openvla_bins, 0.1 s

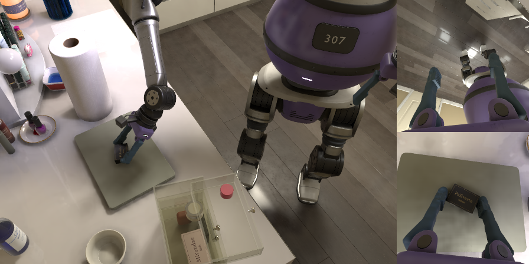R -229 55 1040, -58 71 39, -41 -67 61, 63. L 421 -66 780, 1 61 79, -96 -21 17, 100. Camera 892, -1 -61 -79

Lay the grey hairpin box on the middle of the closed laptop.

128 128 128 128 128 128 222 128 128 128 128 128 128 255
